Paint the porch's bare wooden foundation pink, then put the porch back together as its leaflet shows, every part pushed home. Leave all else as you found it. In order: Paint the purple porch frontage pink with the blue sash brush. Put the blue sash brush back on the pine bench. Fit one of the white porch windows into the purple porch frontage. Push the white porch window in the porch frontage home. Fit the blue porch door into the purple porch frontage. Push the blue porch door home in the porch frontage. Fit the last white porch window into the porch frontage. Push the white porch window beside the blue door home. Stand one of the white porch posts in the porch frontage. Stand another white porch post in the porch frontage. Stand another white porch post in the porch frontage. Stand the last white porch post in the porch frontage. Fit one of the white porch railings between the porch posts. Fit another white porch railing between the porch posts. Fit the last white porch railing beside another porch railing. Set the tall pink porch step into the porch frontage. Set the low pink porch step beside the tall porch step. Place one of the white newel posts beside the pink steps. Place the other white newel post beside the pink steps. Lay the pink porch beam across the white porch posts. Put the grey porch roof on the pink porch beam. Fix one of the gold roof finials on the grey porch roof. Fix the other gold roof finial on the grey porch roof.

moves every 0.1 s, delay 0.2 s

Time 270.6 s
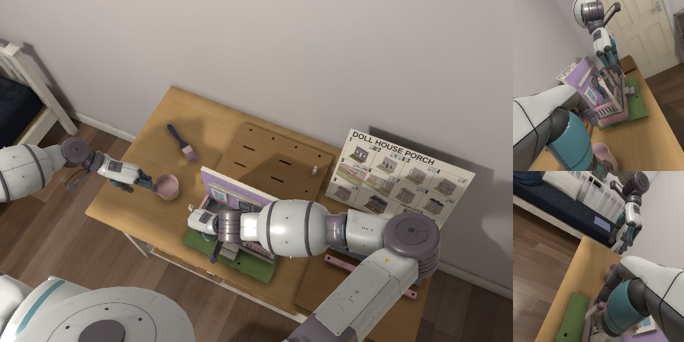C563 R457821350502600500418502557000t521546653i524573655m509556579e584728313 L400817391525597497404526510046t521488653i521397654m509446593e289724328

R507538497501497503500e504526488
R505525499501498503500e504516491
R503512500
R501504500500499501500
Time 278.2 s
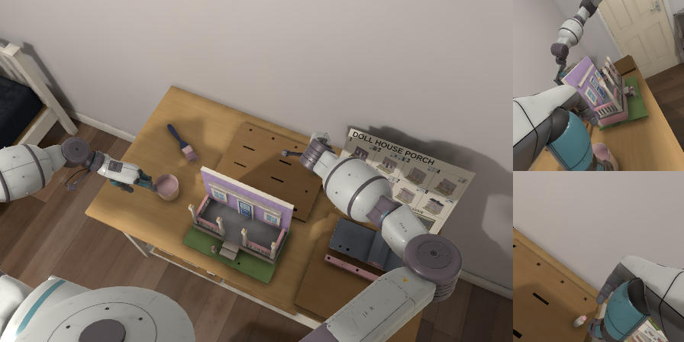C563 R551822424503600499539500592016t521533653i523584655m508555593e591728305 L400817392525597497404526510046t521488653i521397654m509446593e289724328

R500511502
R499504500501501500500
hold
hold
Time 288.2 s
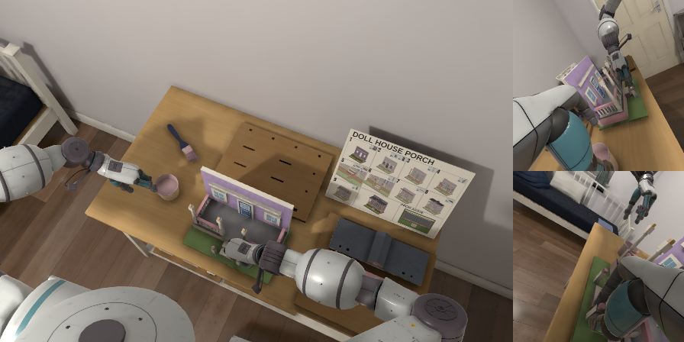C563 R481846339495600502417495555008t521538653i523578655m509554580e601752275 L400817391526597497404526510046t521488653i521397654m509446593e289724328

Rm500500504
Rm500500503
Rm500500503
hold
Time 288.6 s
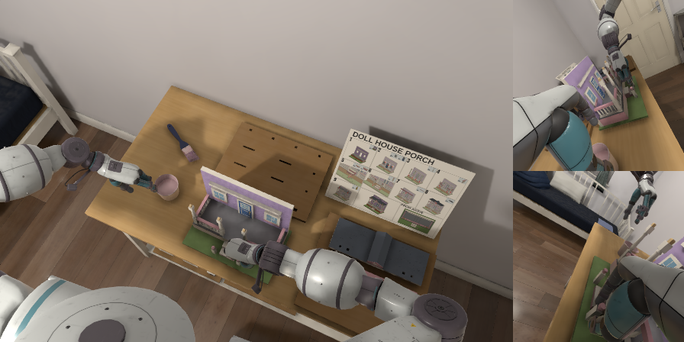C563 R481846339495600502417495555010t522537653i524580655m509554588e601752275 L400817391526597497404526510046t521488653i521397654m509446593e289724328

R500499500m500501503
R500495500
R500489500
R500485500e503489501
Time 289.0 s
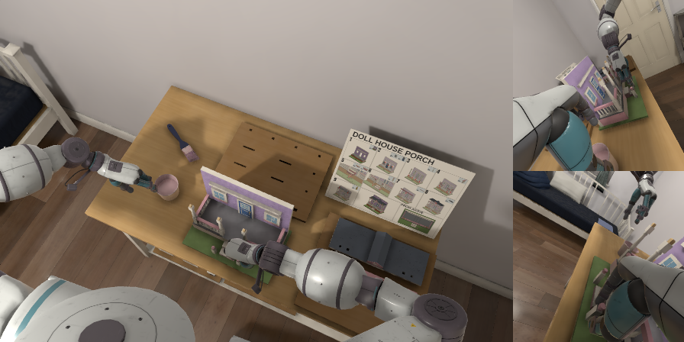C563 R481846339495600502417495555010t522537653i524579655m509554592e601752275 L400817391526597497404526510046t521488653i521397654m509446593e289724328

R500484500
R500486500
R500488500
R500493500
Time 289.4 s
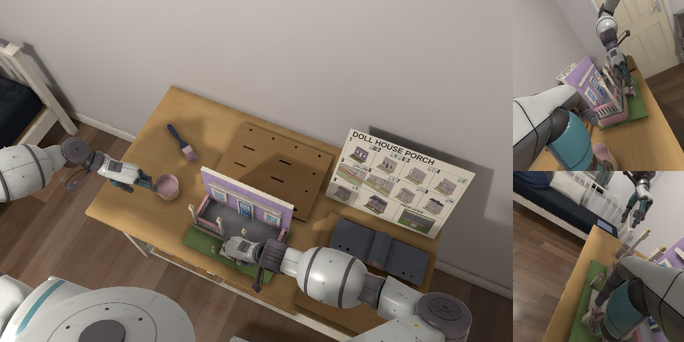C563 R482840339495600502417495555010t522537653i524579655m509555593e603748275 L400817391526597497404526510046t521488653i521397654m509446593e289724328

hold
R500500500
hold
hold
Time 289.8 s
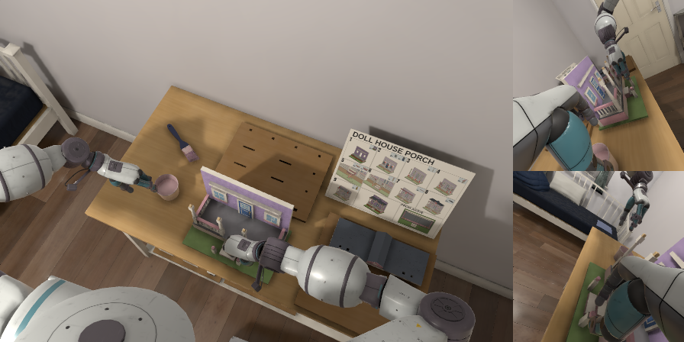C563 R481837339495600502417495555010t522537653i524579655m509555593e603747275 L400817391526597497404526510046t521488653i521397654m509446593e289724328

Rt499494502i500508502m500500505
Rt499479503i501522503m498506527
Rt500467502i504536501m498533551
Rt501459497i508537497m501558550
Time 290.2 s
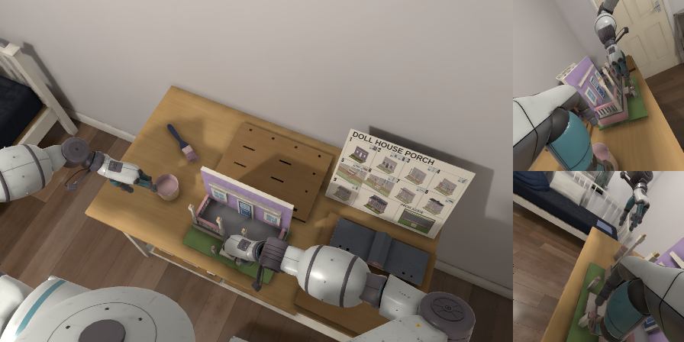C563 R481837339495600502417495555016t521533654i524585656m508554597e603747275 L400817391526597497404526510046t521488653i521397654m509446593e289724328

Rt501469496i505524497m504565530
Ri506514497m501541509
Rm500520500
Rm499507499
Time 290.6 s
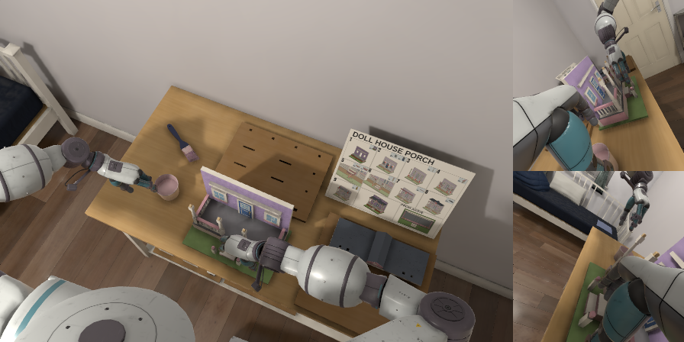C563 R481837339495600502417495555118t522487652i532628654m510623655e603747275 L400817391526597497404526510046t521488653i521397654m509446593e289724328

hold
hold
hold
hold
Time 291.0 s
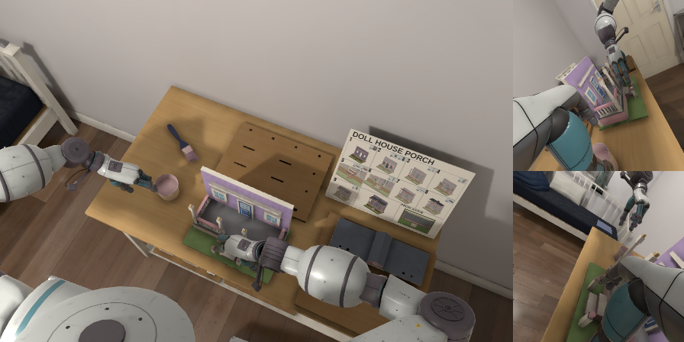C563 R481837339495600502417495555119t522486652i534629654m509630654e603747275 L400817391526597497404526510046t521488653i521397654m509446593e289724328

hold
hold
hold
hold
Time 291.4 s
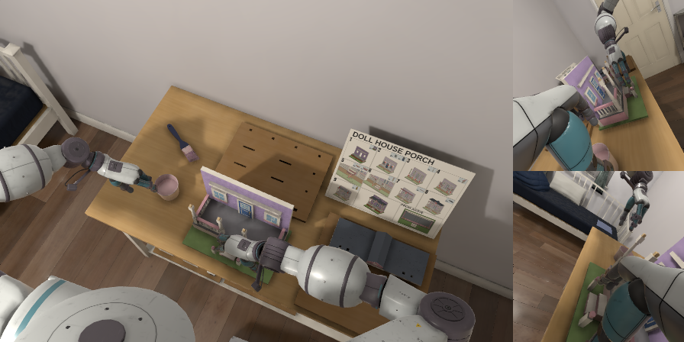C563 R481837339495600502417495555119t522486652i534629654m509630654e603747275 L400817391526597497404526510046t521488653i521397654m509446593e289724328

hold
hold
hold
hold
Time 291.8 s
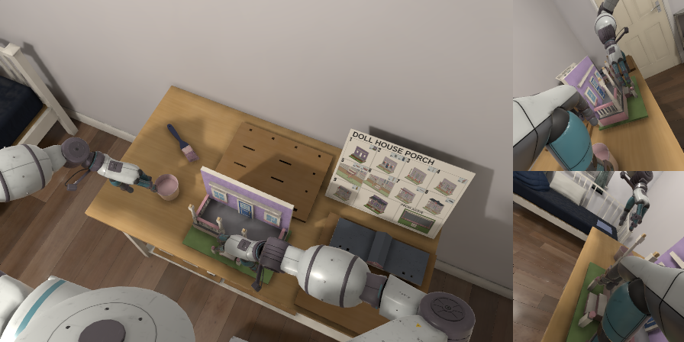C563 R481837339495600502417495555119t522486652i534629654m509630654e603747275 L400817391526597497404526510046t521488653i521397654m509446593e289724328

hold
hold
hold
R501496500500497500500t500508501i500496500m500496500
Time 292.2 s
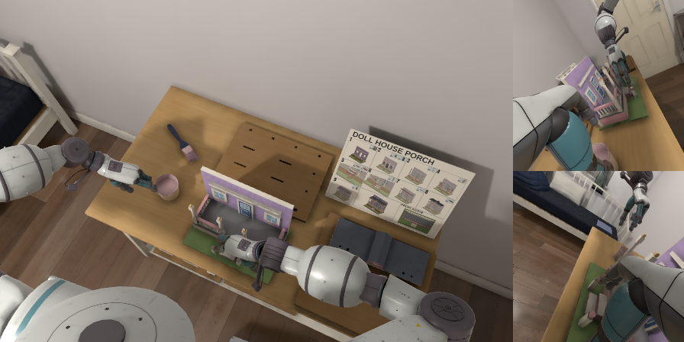C563 R481837339495600502417495555119t522486652i534629654m509630654e603747275 L400817391526597497404526510046t521488653i521397654m509446593e289724328

R503492499500494500500t500511501i500493500m500493500
R507487497500489499500t499513501i500491500m500490500
R512484493500485499500t499511500i500492499m500490500
R519482491500483499500t500511500i500492499m500489500
